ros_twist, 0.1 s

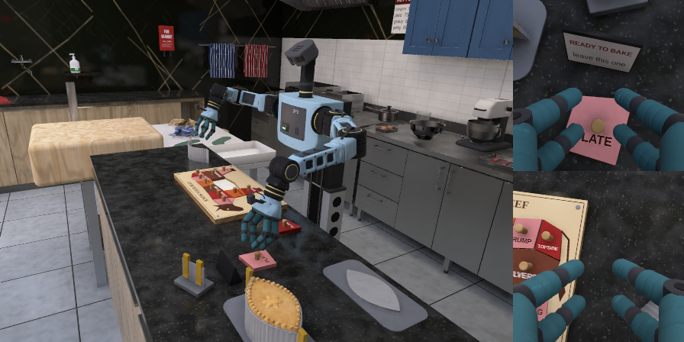R 450 -265 176, 44 7 -90, 15 -99 -1, 24, tips 19 -20 131, 19 20 131, -19 20 131, -19 -20 131. L 606 549 77, 46 9 -88, 19 -98 0, 27, tips 19 21 132, 19 -22 132, -19 -22 131, -19 22 131. Base. Camera 1043 1321 612, -46 -82 -34, -88 48 3

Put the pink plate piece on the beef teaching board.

right_twist: {linear: {x: -0.009, y: -0.129, z: 0.019}, angular: {x: -0.01, y: 0.03, z: -0.28}}
right_gripper: {position: 0.024}
right_thumb: {thumb_x: 0.000, thumb_y: 0.000, thumb_z: 0.000}
right_index: {index_x: 0.000, index_y: 0.000, index_z: 0.000}
right_middle: {middle_x: 0.000, middle_y: 0.000, middle_z: 0.000}
right_ring: {ring_x: 0.000, ring_y: 0.000, ring_z: 0.000}
left_twist: {linear: {x: 0.001, y: -0.003, z: 0.001}, angular: {x: 0.00, y: 0.00, z: 0.00}}
left_gripper: {position: 0.027}
left_thumb: {thumb_x: 0.000, thumb_y: 0.000, thumb_z: 0.000}
left_index: {index_x: 0.000, index_y: 0.000, index_z: 0.000}
left_middle: {middle_x: 0.000, middle_y: 0.000, middle_z: 0.000}
left_ring: {ring_x: 0.000, ring_y: 0.000, ring_z: 0.000}
cmd_vel: {linear: {x: 0.000, y: 0.000}, angular: {z: 0.00}}
